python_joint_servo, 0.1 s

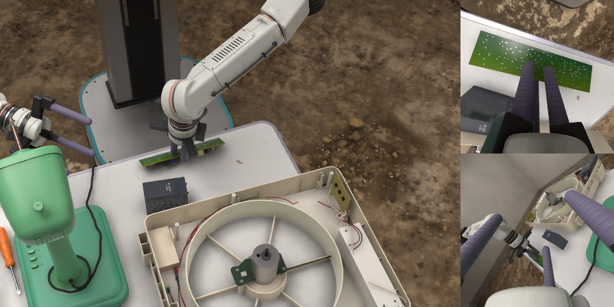R joints 130 89 28 113 37 -30 55, 619 -313 236, 70 71 -7, 72 -70 1, 116. L joints 86 10 76 81 69 94 -109, 555 -72 33, -16 0 -99, -49 87 8, 22. Torso joints 647. Camera 1512 -353 1353, -55 24 -80, 36 93 3
right.servo_j([2.266, 1.552, 0.487, 1.973, 0.638, -0.525, 0.961])
right.gripper.move(0.116)
left.servo_j([1.507, 0.183, 1.334, 1.418, 1.206, 1.634, -1.898])
left.gripper.move(0.022)
torso.move(0.647)

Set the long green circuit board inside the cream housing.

right.servo_j([2.267, 1.552, 0.487, 1.974, 0.637, -0.523, 0.963])
left.servo_j([1.522, 0.189, 1.336, 1.438, 1.200, 1.635, -1.882])
left.gripper.move(0.000)
